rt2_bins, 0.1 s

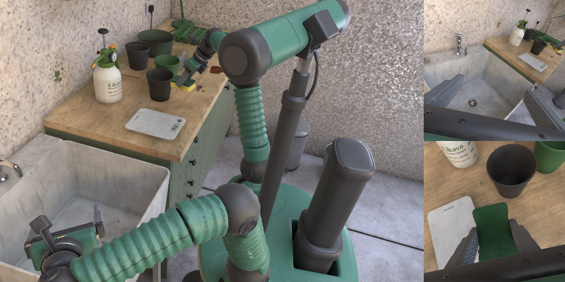R 407 -604 1083, 46 -16 -87, -33 -94 -1, 55. L 477 255 1176, 41 -81 -43, -87 -49 9, 110. Base. Camera 153 713 1812, 6 -79 -61, -98 -15 10

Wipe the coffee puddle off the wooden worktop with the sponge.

0 127 126 128 129 128 126 133 128 128 128 128 128 128 0 128 128 128
